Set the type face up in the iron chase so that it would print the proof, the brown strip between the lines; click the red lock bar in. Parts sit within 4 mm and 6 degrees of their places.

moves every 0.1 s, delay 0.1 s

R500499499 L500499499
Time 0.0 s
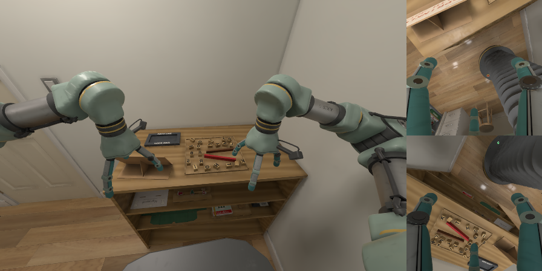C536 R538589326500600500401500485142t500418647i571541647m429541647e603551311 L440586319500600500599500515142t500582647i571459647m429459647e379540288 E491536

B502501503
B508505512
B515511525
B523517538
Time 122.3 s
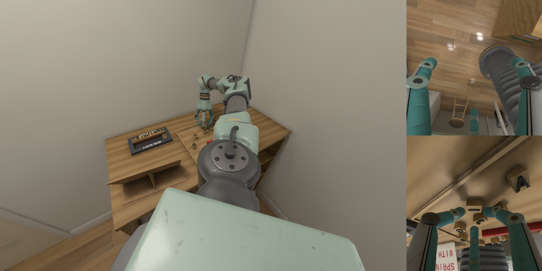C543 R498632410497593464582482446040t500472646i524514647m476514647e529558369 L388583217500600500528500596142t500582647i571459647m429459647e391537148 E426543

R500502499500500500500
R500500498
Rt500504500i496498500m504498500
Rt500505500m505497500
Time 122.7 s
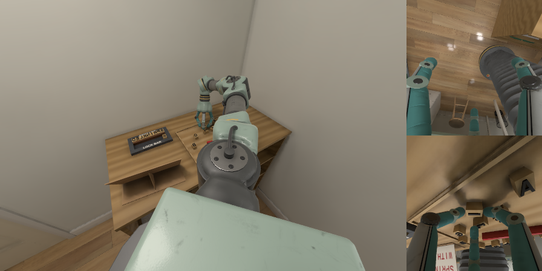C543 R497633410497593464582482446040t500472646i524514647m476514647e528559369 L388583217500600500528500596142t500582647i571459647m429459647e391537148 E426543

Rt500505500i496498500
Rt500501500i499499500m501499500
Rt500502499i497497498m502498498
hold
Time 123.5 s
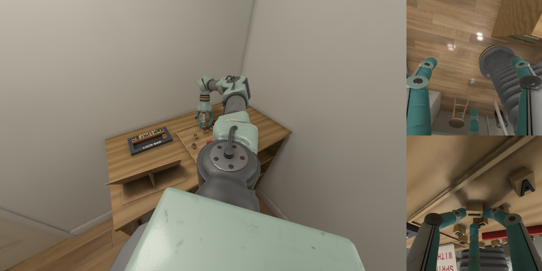C543 R498632410497593464582482446029t500476647i521513647m483509645e528558369 L388583217500600500528500596142t500582647i571459647m429459647e391537148 E426543

R501475498
R501480498
hold
hold
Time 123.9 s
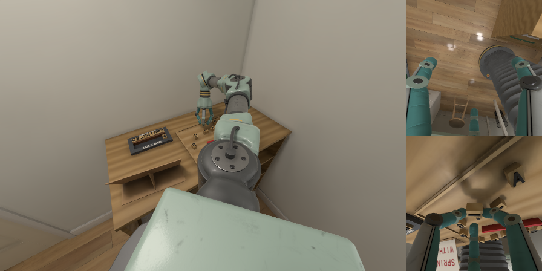C543 R498626410497593464582482446029t500476647i521513647m483509645e530558369 L388583217500600500528500596142t500582647i571459647m429459647e391537148 E426543

hold
hold
R494497496502494501500
R487495494504487503500
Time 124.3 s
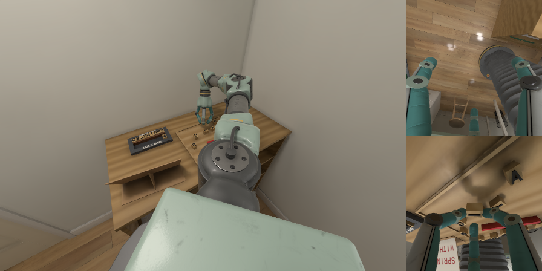C543 R497625410497593464583483447029t500476647i521513647m483509645e531558369 L388583217500600500528500596142t500582647i571459647m429459647e391537148 E426543

R476494489506475504500
R466493485509465506500
R456493481510455506500
R450493479511448506500
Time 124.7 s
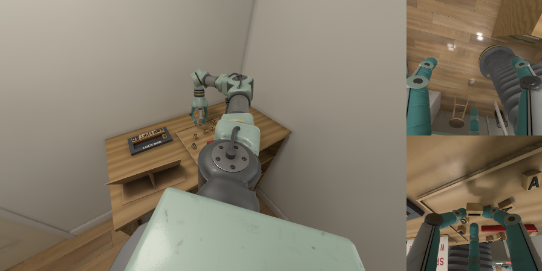C543 R488624407502596472596490475029t500476647i521513647m483509645e531557369 L388583217500600500528500596142t500582647i571459647m429459647e391537148 E426543

R446493478510444504500
R444494477510442502500
R444495477508442500500
R444496477507441498500
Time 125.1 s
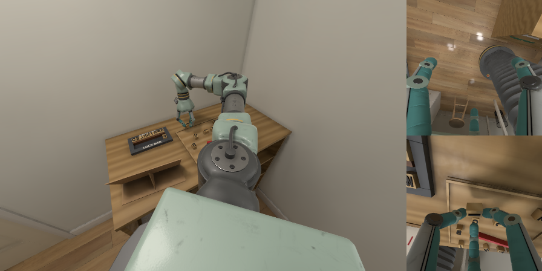C543 R471623401512598488593493535029t500476647i521513647m483509645e523557371 L388583217500600500528500596142t500582647i571459647m429459647e391537148 E426543

R444497477505442496500e450496506 Le499501502
R444498477504442493500
R445499477502443491500
R447500478501444489500
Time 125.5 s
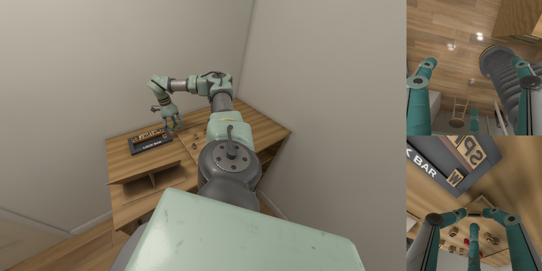C543 R453623395522598503554485583029t500476647i521513647m483509645e508556372 L388583217500600500528500596142t500582647i571459647m429459647e391538148 E426543

R453501480500450488500i497495498
R460501483500458489500
R471502488500469491500
R481503491500480494500
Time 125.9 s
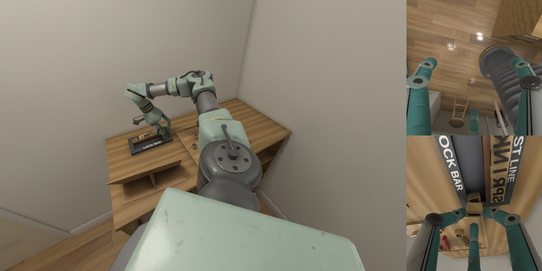C543 R440624390529594516506482598029t500476647i521513647m483509645e492554371 L388583217500600500528500596142t500582647i571459647m429459647e391538148 E426543

R490504495500489497500
R496504497
R500504498
R500504498
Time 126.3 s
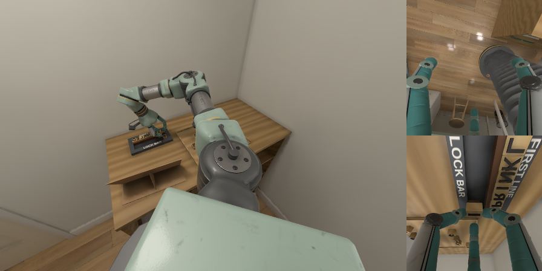C543 R438626389530594518496482598029t500476647i521513647m483509645e489555370 L388583217500600500528500596142t500582647i571459647m429459647e391538148 E426543

hold
R500501499500500500500
R501500499
hold
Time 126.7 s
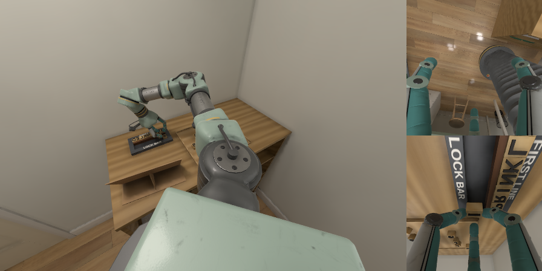C543 R437627389530594518496482598029t500476647i521513647m483509645e488555370 L388583217500600500528500596142t500582647i571459647m429459647e391538148 E426543

hold
hold
R500506498501500500500
R499513498502500500500
R500516497505500501500
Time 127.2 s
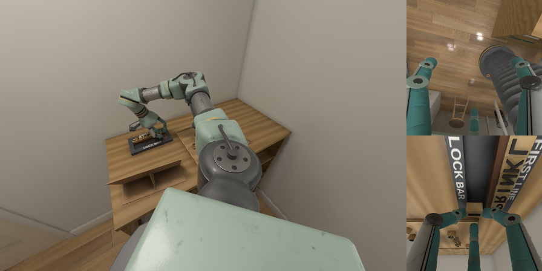C543 R437628389530594519496482598029t500476647i521513647m483509645e488556370 L388583217500600500528500596142t500582647i571459647m429459647e391538148 E426543

R502513496507500503500
R505509497507500503500
R508504499
R508501501
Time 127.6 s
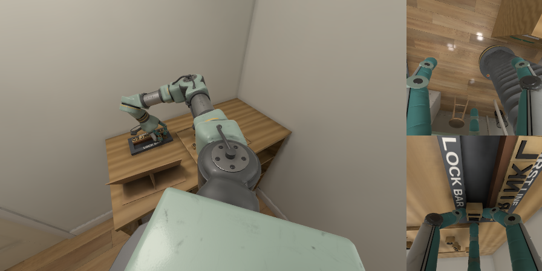C543 R438633389528593525497475597029t500476647i521513647m483509645e490558371 L388583217500600500528500596142t500582647i571459647m429459647e391538148 E426543

R507500502
hold
R502500500
hold
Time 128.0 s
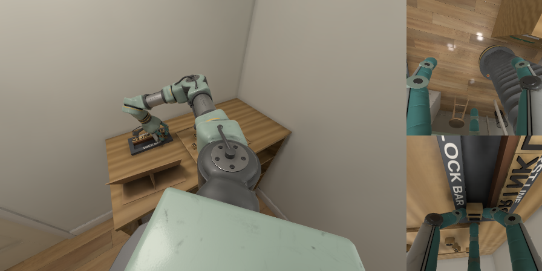C543 R439633390528593526497474597029t500476647i521513647m483509645e491558371 L388583217500600500528500596142t500582647i571459647m429459647e391538148 E426543

hold
Rt500501500i498498499
R502499498t500499500i499500500
R502498498t500498500i501501500m499501500
Rt500497500i503501500m497502500
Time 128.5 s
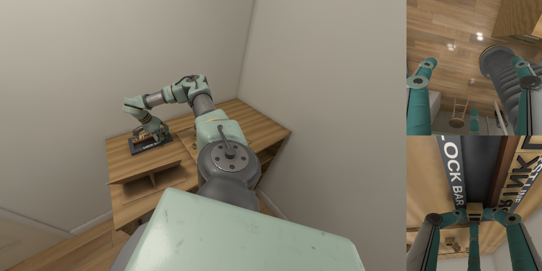C543 R439633390528593525497474597029t500476646i521514647m483509645e491558371 L388583217500600500528500596142t500582647i571459647m429459647e391538148 E426543

R501497499t500496500m496502500
R501495499i502500499
R500491498t500496501i501500500
R501486498t500499500m498502500
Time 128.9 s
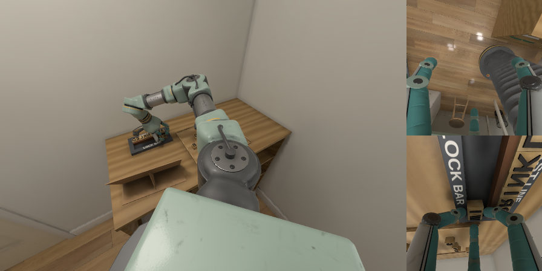C543 R440632389528593526497474597036t500472646i524515647m480511645e491557371 L388583217500600500528500596142t500582647i571459647m429459647e391538148 E426543

R503482498500501501500m497502501
R508480498500503501500m497502501
R520483496499508503500m497502501
R535486494498515504500
